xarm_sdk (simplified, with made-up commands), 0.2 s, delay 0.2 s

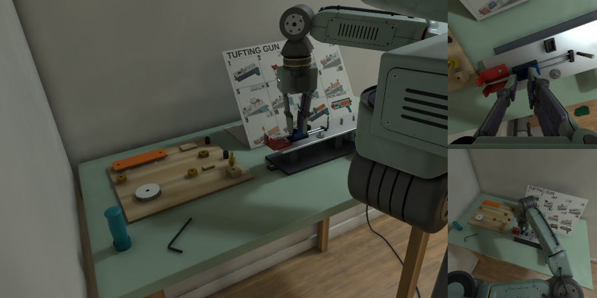R 596 -187 113, 0 0 -100, -48 -88 0, 18. Base. Camera 58 382 457, 75 -48 -46, -58 -81 -9
arm.set_servo_cartesian([595.5, -187.4, 112.9, -180.0, 0.0, -28.8])
arm.set_gripper_position(124)
base.move(0.0, 0.0, 0.0)

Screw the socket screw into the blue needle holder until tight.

arm.set_servo_cartesian([594.8, -191.2, 110.8, -180.0, 0.0, 10.8])
arm.set_gripper_position(0)
base.move(-0.1, 0.0, 0.0)
